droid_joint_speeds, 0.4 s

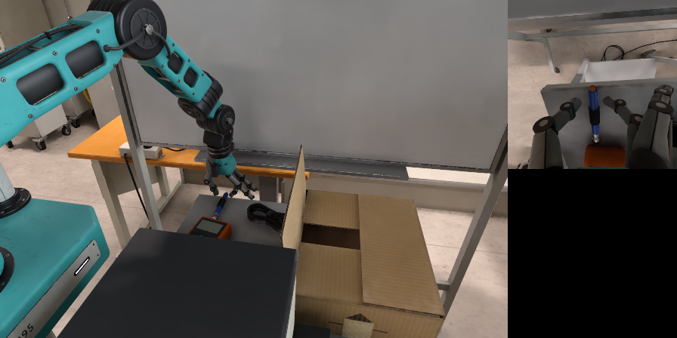R joints -68 69 79 0 32 68, 233 526 715, 0 0 -100, 100 0 0, 29, tips 0 -23 122, 19 84 111, 0 21 123, -19 85 109. Camera 509 -192 1270, -21 82 -53, 97 23 -4

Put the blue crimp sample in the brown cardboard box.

[0.00, 0.05, -0.02, 0.00, -0.03, 0.00, 0.72, 0.000, 0.000, 0.000, 0.000, 0.000, 0.000, 0.000, 0.000, 0.000, 0.000, 0.000, 0.000]
